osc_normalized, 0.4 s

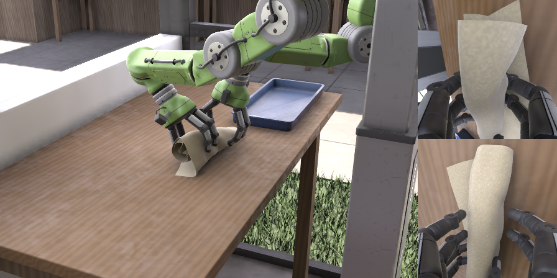R 316 -42 860, 25 5 -97, -97 0 -25, 63, tips 18 -40 147, 18 39 147, -18 39 146, -18 -40 146. L 321 49 852, -62 -5 -78, 78 0 -62, 27, tips 18 21 147, 18 -21 147, -18 -23 147, -18 24 147. Base. Camera -241 1179 1406, 40 -83 -39, -90 -44 0

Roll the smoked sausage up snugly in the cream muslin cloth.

[0.000, 0.000, 0.000, 0.000, 0.000, 0.000, 0.00, 0.000, 0.000, 0.000, 0.000, 0.000, 0.000, 0.000, 0.000, 0.000, 0.000, 0.000, 0.000, -0.011, -0.007, -0.017, -0.002, -0.246, 0.002, 0.57, 0.000, 0.000, 0.000, 0.000, 0.000, 0.000, 0.000, 0.008, -0.002, 0.000, -0.008, -0.001, 0.000, 0.000, 0.000]
